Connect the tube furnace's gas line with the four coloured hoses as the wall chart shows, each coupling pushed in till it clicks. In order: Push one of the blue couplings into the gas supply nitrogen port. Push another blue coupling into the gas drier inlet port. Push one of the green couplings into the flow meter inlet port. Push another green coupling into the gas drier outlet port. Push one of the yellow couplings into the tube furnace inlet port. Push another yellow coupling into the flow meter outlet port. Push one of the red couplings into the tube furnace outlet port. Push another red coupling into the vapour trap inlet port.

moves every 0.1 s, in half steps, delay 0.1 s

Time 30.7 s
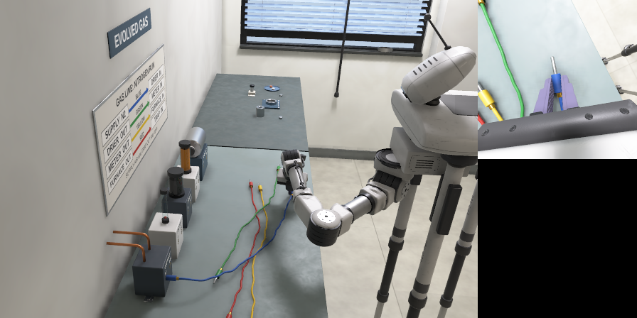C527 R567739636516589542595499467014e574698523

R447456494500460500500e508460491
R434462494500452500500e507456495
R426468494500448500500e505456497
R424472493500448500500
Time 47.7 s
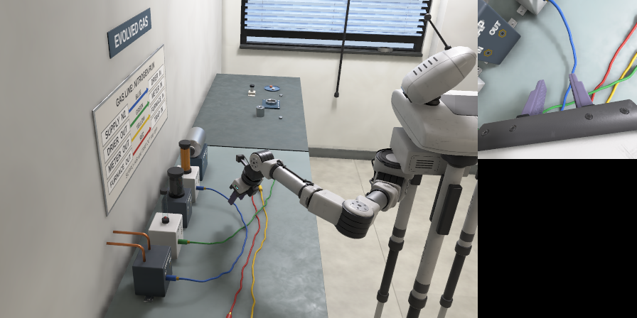C527 R510723596466588534572501569040e591681509

R566508620500538500500e453500539
R565508618500538500500e451502542
R565506618501536498500e446502551
R565506618501536498500e445502555
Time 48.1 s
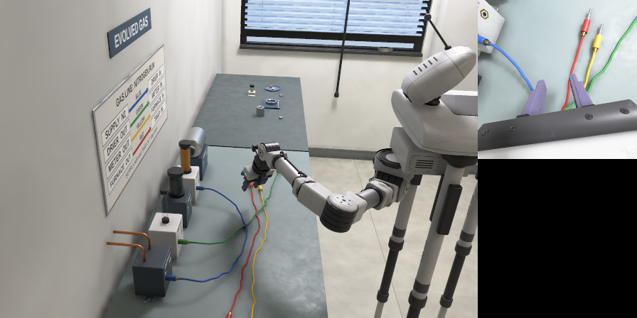C527 R523724621477588542588500548040e581681516

R566506617500536500500e443504564
R566506617500536500500e441504576
R566506617500536500500e444502578
R566508614500536500500e446502588
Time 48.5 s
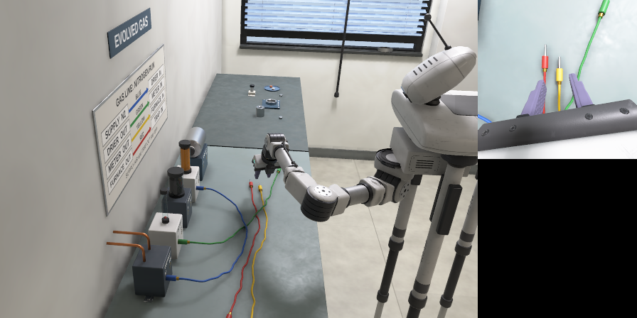C527 R537725646489588546597500523040e569682530

R564508610500536500500e450508589
R559508603501536498500e456512591
R552508590501534498500e465512584
R544508575500528500500e474506573
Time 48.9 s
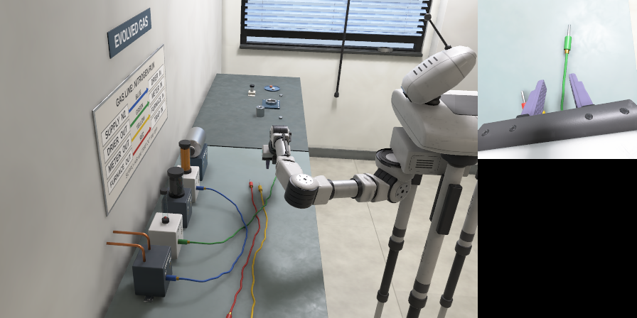C527 R550727668502588547600500497040e558683548

R531506553500520500500
R520504533500512500500
R507502514
R502500504
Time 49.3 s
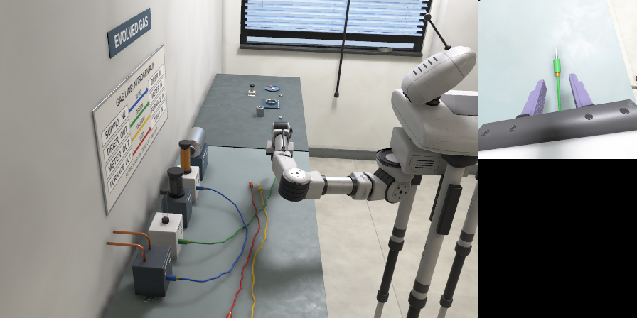C527 R556728678508588546599499484040e554684560

hold
hold
R500510506502506501496
R501522514500510500500
R502540525500514500500
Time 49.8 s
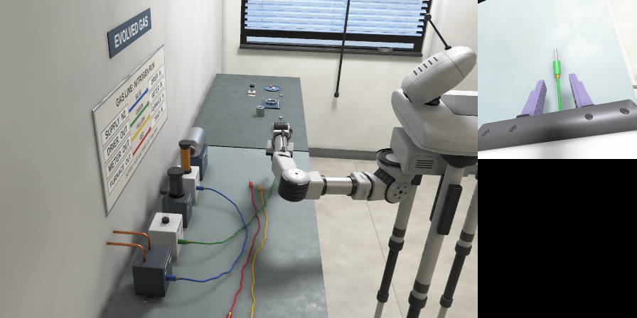C527 R556730679509588547598500482040e554685561

R504552532500518500500
R505552531500514500500e492530530
R503544524500508500500e495518527
R503528515
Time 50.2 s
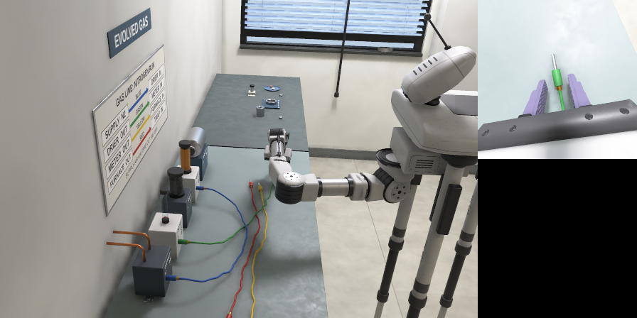C527 R557740685514588545596499472036e552691568

R502516510
hold
hold
R500500500500500500464
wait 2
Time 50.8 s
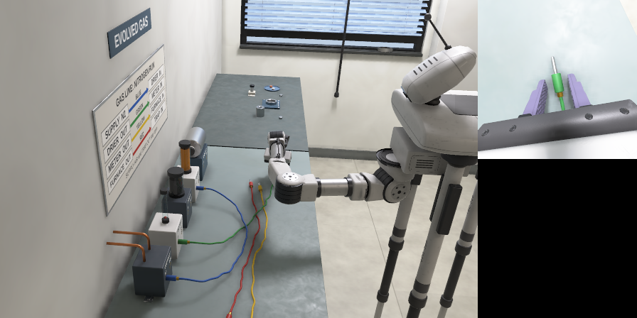C527 R557743687514588545596500471036e552693570

hold
hold
hold
hold
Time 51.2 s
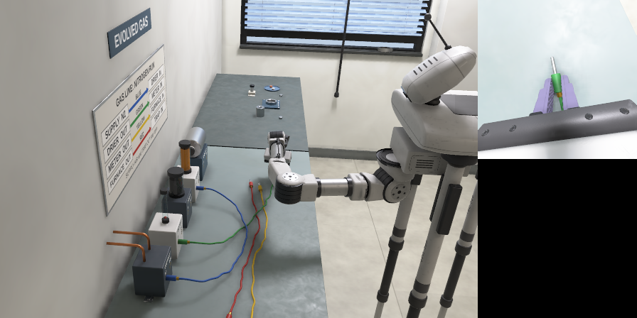C527 R557743687514588545596500471014e552693570

hold
R500492500500498500500
R498480499500496500500
R494466495500490500500
R485456490500482500500
R470452480500470500500e507460477
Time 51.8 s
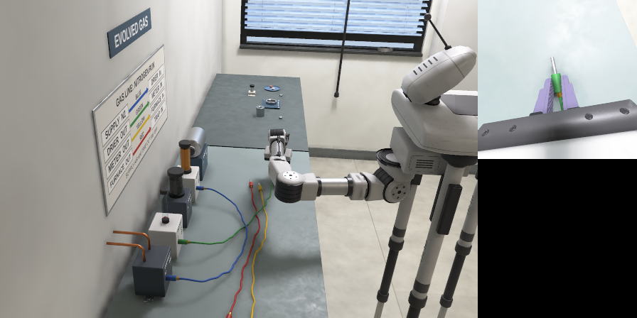C527 R557739686513588546597500474014e552691569

R455454469500462500500e510454467
R444460460500454500500e513460461
R437466457500450500500e515460458
R433470453500448500500e517460459
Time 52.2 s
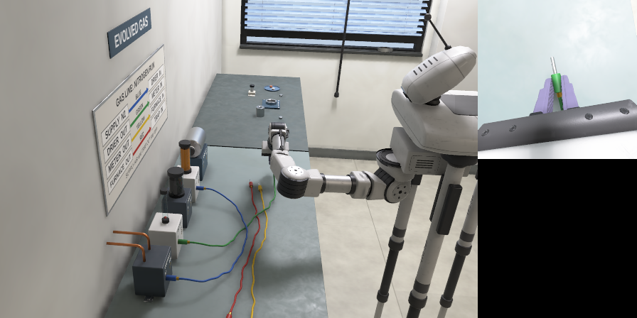C527 R548729680500588547600500501014e554683563

R434470451500448500500e517460465
R434472451500448500500e518460470
R434476451500448500500
R432484447499448502500
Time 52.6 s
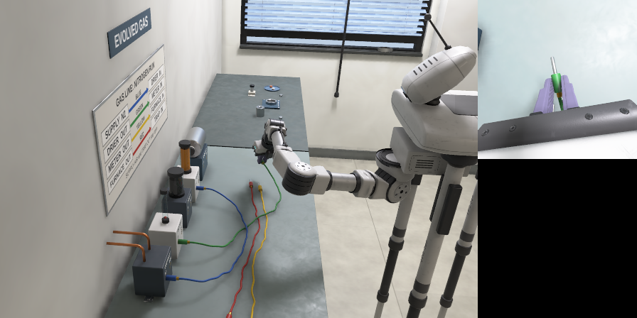C527 R534723670483588544593500538014e558675555

R432494447499448502500
R432502447500448500500
R431506446500448500500e509480492
R430508443500448500500e508478497
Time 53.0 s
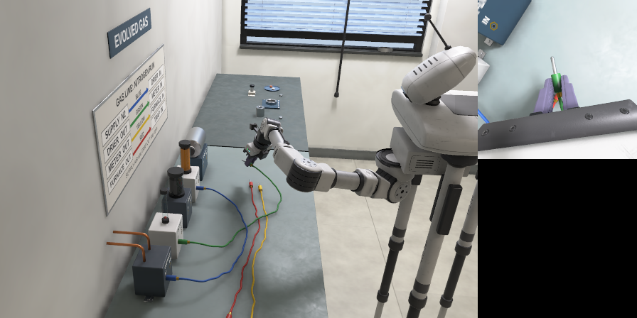C527 R520722660467588534572500569014e560670552

R432508444500448500500
R433512446500452500500
R436516445499454502500
R438524447499460502500e498502506
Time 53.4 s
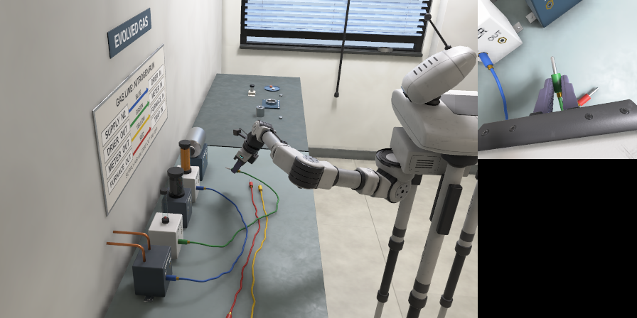C527 R506723648457588520542500591014e561667551

R439530451500466500500e496508505
R447528460500474500500e493512508
R457522471500478500500e492512509
R470512482500486500500e494506510
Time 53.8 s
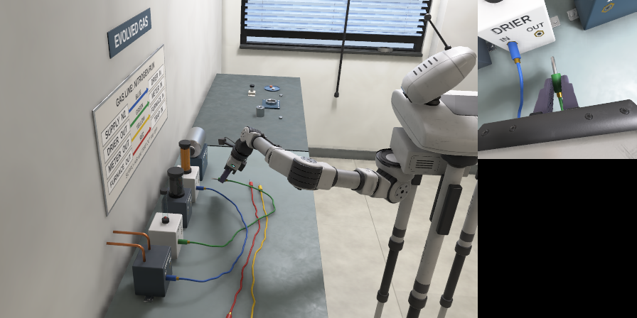C527 R493729638454588508518501598014e560669552

R482506493500492500500
R493502499
hold
hold
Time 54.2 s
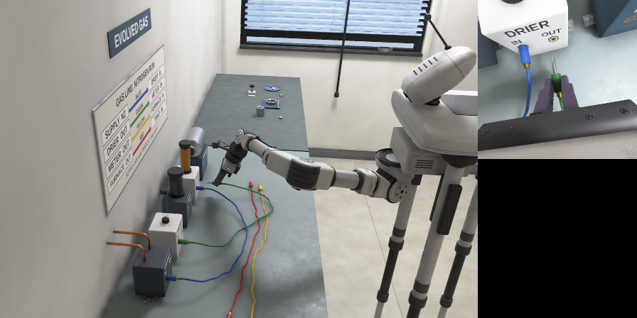C527 R489731635453588504510501599014e559670554

R497500503
R492500506500498500500
R485500511
R480500512
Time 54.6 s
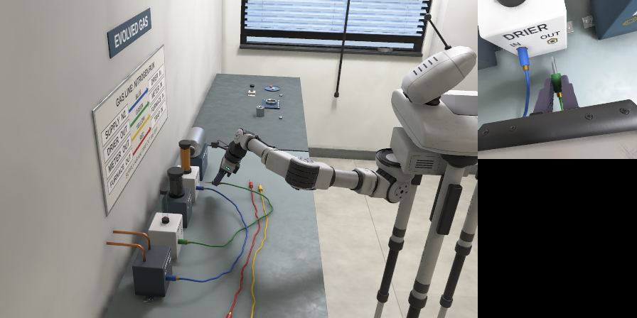C527 R488731636453588504509501600014e559670555

R478500510
R478500505
R475500502
R473500503
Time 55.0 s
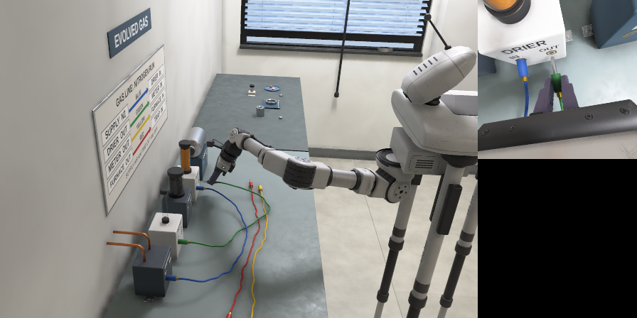C527 R483731638453588504509501600014e557672558

R470500504500500503500
R466500503
R465500504500500503500e494506519
R463500503e496500520
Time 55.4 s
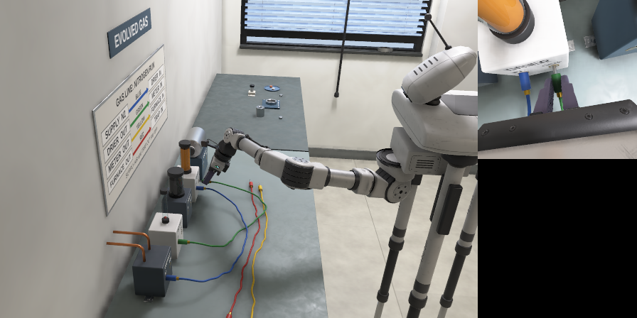C527 R477731638453588504509501600014e556674561

R466500503
R475500502
R480500502
hold
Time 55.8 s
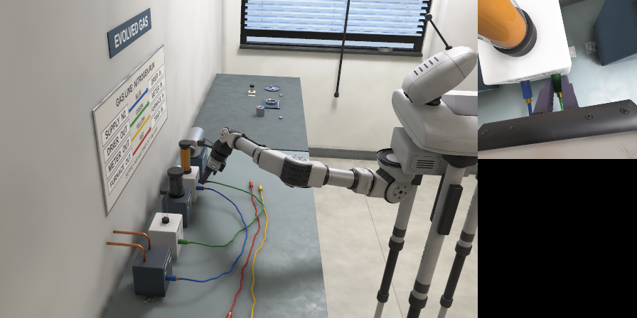C527 R474731639453588503509501600014e555674565

hold
R490500499500500503500
R498500499500500500519
R500500500
R500500500
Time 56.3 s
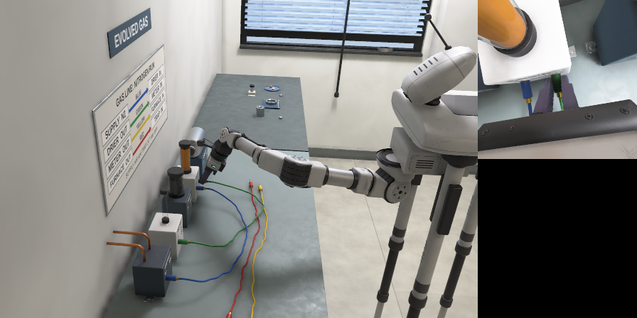C527 R474731639454589503509502600014e555674565

hold
hold
hold
R500498500500500500507
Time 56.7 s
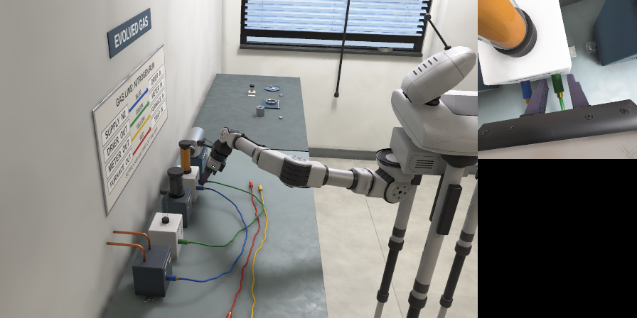C527 R474731639454589503509501600033e555674564

R504492501500502500500
R510484501500504500500
R521474500500512500500
R534466500500520500500
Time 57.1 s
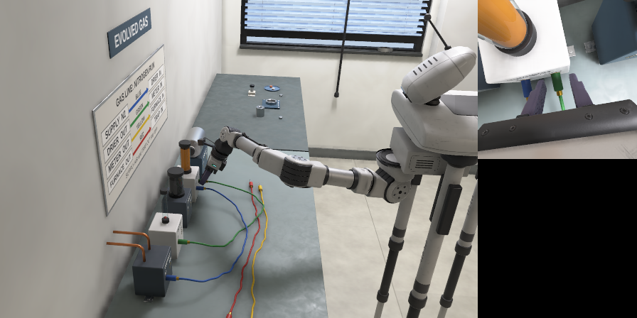C527 R475729639454589504511501599040e556673564

R550464503500530500500e518480455
R563468506500538500500e521480447
R571480506500546500500e522492440
R577494503500552500500e522506437
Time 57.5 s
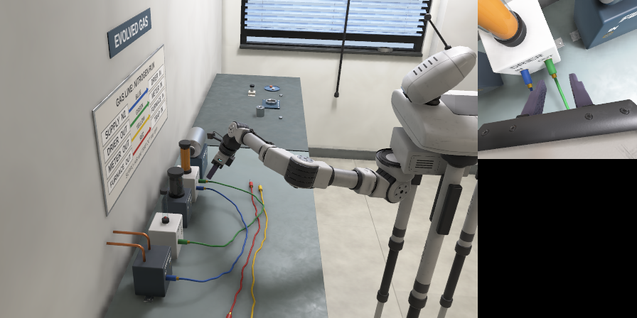C527 R485722640455588513530501595040e559669555

R580506502501554498500e521518439
R581514501500554497500e521524442
R579518500498554499500e520528446
R579522497500552500500e520530449
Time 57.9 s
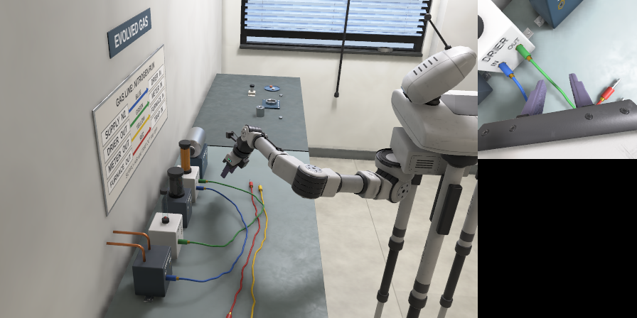C527 R501722640464588529563501577040e564672542

R579520497501552498500e519534453
R576516497500554497500e514534465
R574514497498554499500e512536471
R571510497500552500500e511534475
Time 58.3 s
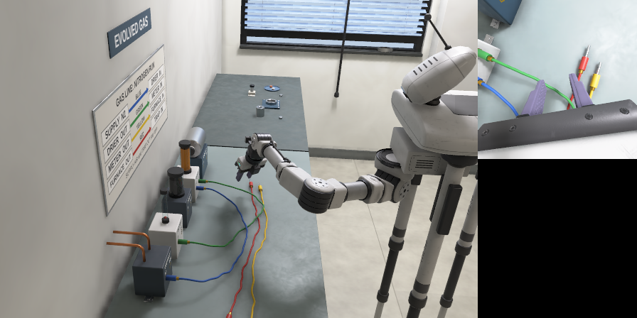C527 R518726639477589541588500548040e567678533

R564508496501548498500e508532481
R554506496500540497500e505526488
R539506497498530499500e502516494
R525504498500518500500
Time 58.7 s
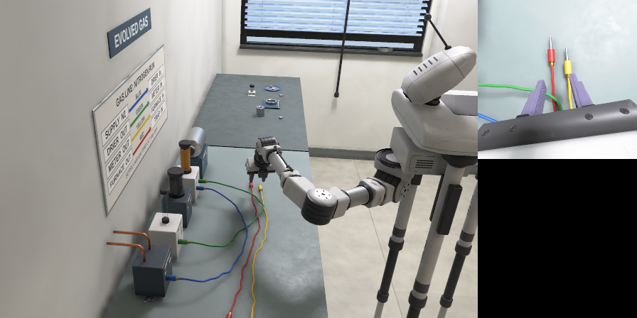C527 R531728639493588546599500515040e569685529

R513502498500508500500
hold
hold
hold
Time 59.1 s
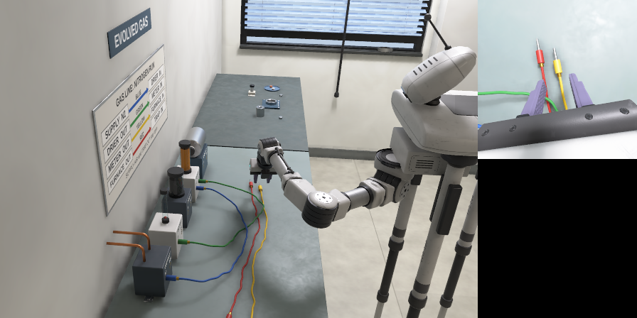C527 R535728638497589546600500507040e570686528

R499510507500500500495
R500522516
R499540526
R498552530
R500552531e483518523
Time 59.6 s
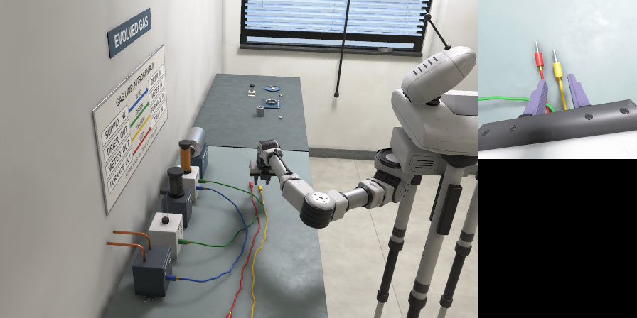C527 R535733641497589546600500507035e568688530

R500544524
R500528516500502500500
R499516507
hold
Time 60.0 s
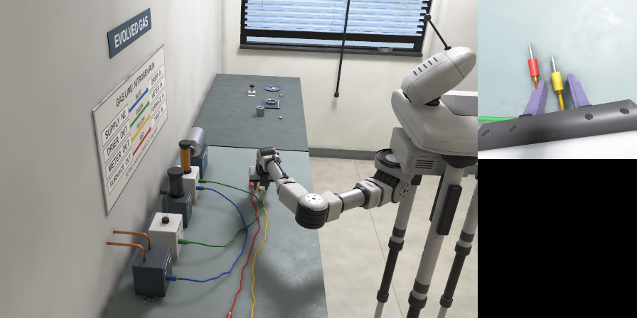C527 R535742647497589546600500506035e565692534

hold
R500500500500498500465
hold
R500500500500500500500
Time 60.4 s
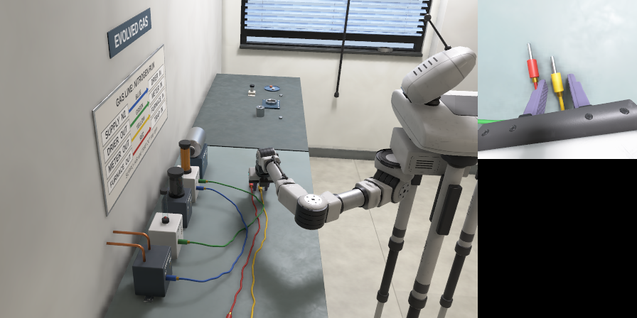C527 R535743647497589546600500507035e565692534

hold
hold
hold
hold
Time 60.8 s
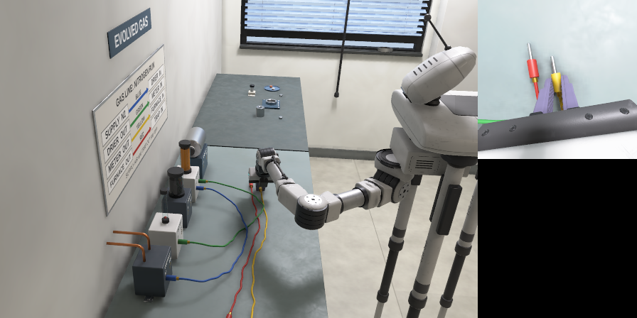C527 R535743647497589546600500506014e565692534

hold
R499490502500498500500
R499480502500496500500
R496466502500490500500
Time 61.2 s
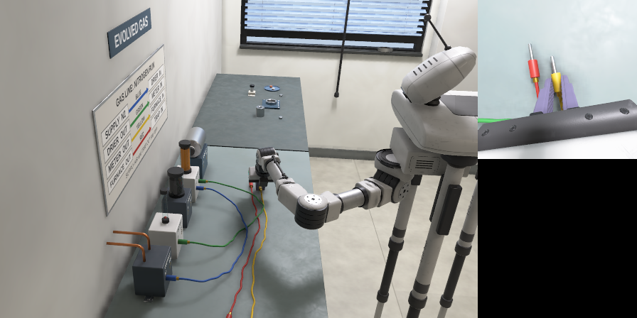C527 R534741647497589546600500507014e565692534

R489454504500482500500e500466503
R478448510500470500500e497452513
R469450515500460500500e494450519
R462456517500454500500e492448528
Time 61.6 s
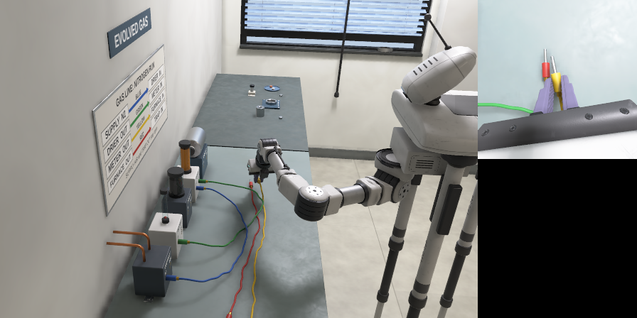C527 R531732648489589545597500524014e565685535

R457460519500450500500e491446535
R455464519500448500500e489450543
R453468521500448500500e489454546
R452476519500448500500e488458551
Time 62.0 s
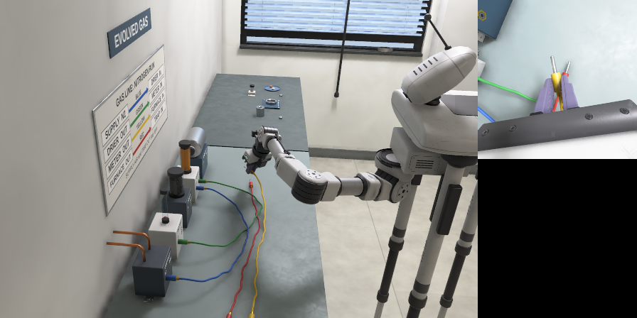C527 R522724652474589538582500557014e563675542

R451486521500448500500e487464555
R448498521500446500500e485474561
R448506524500448500500e484482565
R448512524500450500500e483490569
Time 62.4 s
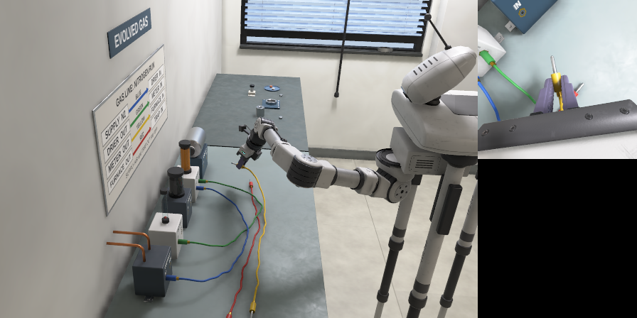C527 R511722656462589525555500583014e560668554

R447516525500452500500e483498572
R445524527500456500500e483508575
R446530530500462500500e483518575
R451532529500470500500e487520568
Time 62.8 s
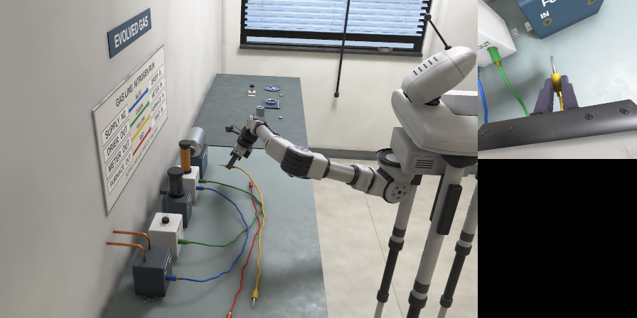C527 R500726662456589511525500597014e557667569

R459526523500478500500
R470516514500486500500
R482508506500492500500
R493502502
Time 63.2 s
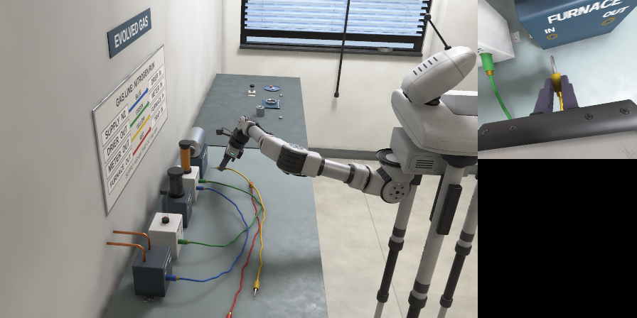C527 R492731666455589504510501599014e554671580

hold
hold
hold
R496500502
R490500505
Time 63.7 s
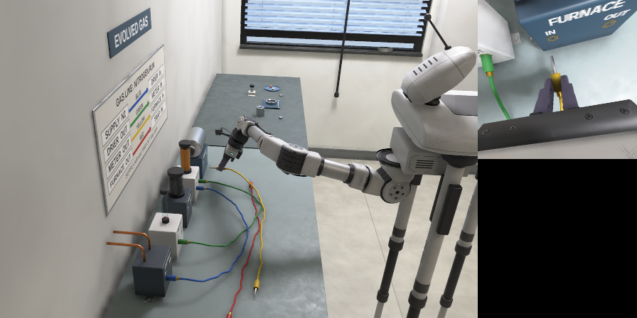C527 R491731666455589504510501600014e554671581

R487502510
R481502513
R478502510
R475500505
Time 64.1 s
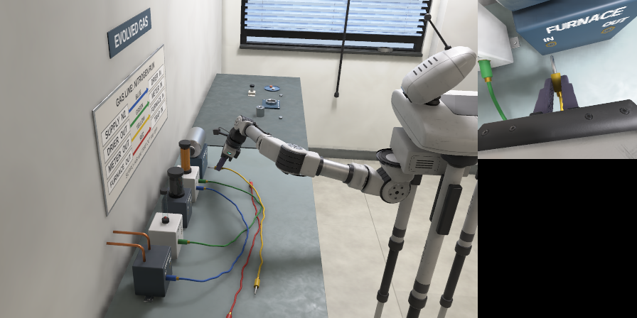C527 R489731668455589504510501600014e554673584

R475500502500498503500
R473500503
R470500504500500503500
R466500503e501504517
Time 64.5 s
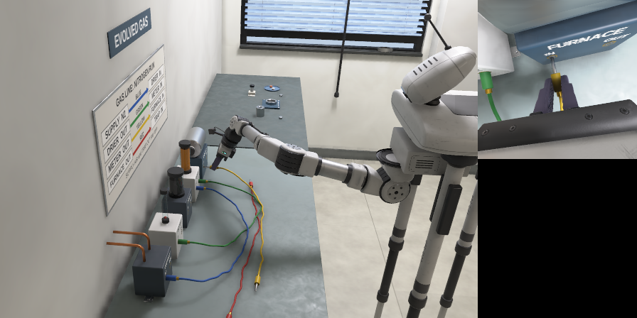C527 R483731669454589503509501600014e554675588

R463500503500500503500e502504520
R462500502e502506520
R462500502
R469500502
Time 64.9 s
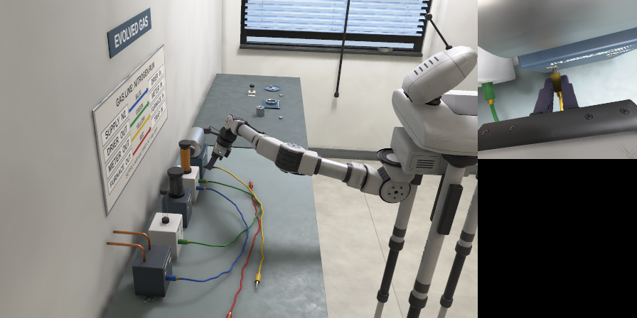C527 R479731669456590503509501600014e554676592

hold
hold
R489500501502500504500
R497500500502500501519
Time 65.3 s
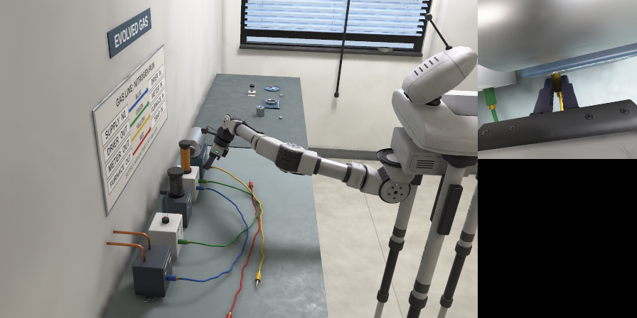C527 R477731669456590503509502600014e554677593

R500500500500500500500
hold
hold
hold
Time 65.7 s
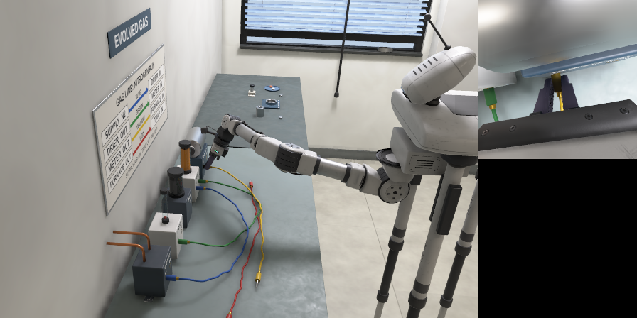C527 R477731669457590503509502600020e554677593

hold
R500498500500500500507
R503492500
R510484498500498500500
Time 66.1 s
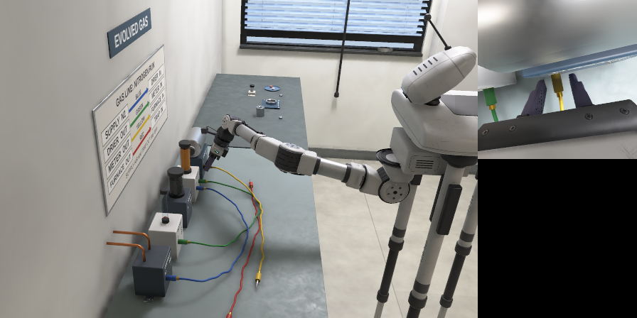C527 R477731669456590503509502600040e554677593

R523474491500492500500
R538464483500488500500
R555462463500482500500e508454454
R567468444499476502500
